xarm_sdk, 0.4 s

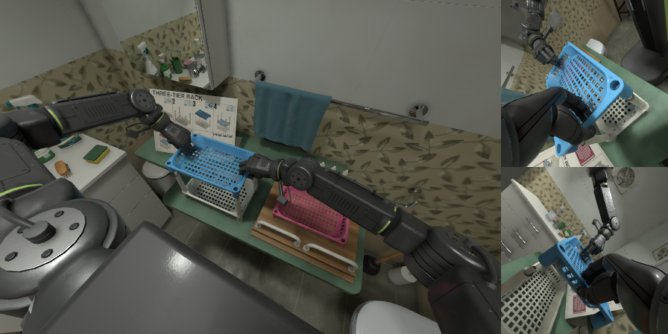R 425 216 221, 16 46 -87, -15 88 44, 2, tips 13 38 103, 19 53 105, 5 52 105, -9 36 47, -19 35 42. L 408 470 222, 19 15 -97, -9 99 13, 14, tips 13 -26 104, 20 -52 106, 6 -52 106, -8 -35 48, -18 -34 44. Base. Head 28 52. Camera 120 40 707, 54 29 -79, 48 -88 0
right.set_servo_cartesian([425.3, 215.7, 221.0, 153.1, 12.1, -176.5])
right.set_gripper_position(18)
right.move_thumb(13.0, 37.9, 102.6)
right.move_index(19.5, 52.8, 104.8)
right.move_middle(5.1, 51.7, 104.8)
right.move_ring(-8.8, 36.1, 46.7)
right.move_little(-18.5, 35.0, 42.5)
left.set_servo_cartesian([407.8, 469.5, 221.5, 172.3, 11.9, -176.2])
left.set_gripper_position(148)
left.move_thumb(13.3, -25.8, 103.8)
left.move_index(20.4, -52.5, 105.6)
left.move_middle(5.8, -52.4, 105.5)
left.move_ring(-8.3, -34.6, 47.8)
left.move_little(-18.0, -33.6, 43.5)
base.move(0.0, 0.0, 0.0)
head.move(28.4, 51.7)

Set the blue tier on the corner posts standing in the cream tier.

right.set_servo_cartesian([425.3, 211.8, 209.3, 153.2, 13.0, -176.8])
right.set_gripper_position(0)
right.move_thumb(13.4, 45.9, 99.4)
right.move_index(18.9, 47.4, 103.2)
right.move_middle(4.8, 45.0, 102.0)
right.move_ring(-9.0, 36.3, 46.7)
right.move_little(-18.1, 35.0, 42.9)
left.set_servo_cartesian([410.1, 467.3, 209.4, 171.5, 12.0, -176.8])
left.set_gripper_position(3)
left.move_thumb(13.7, -38.7, 100.0)
left.move_index(19.2, -45.1, 103.4)
left.move_middle(5.1, -43.5, 101.8)
left.move_ring(-8.4, -34.3, 48.3)
left.move_little(-17.7, -33.7, 43.6)
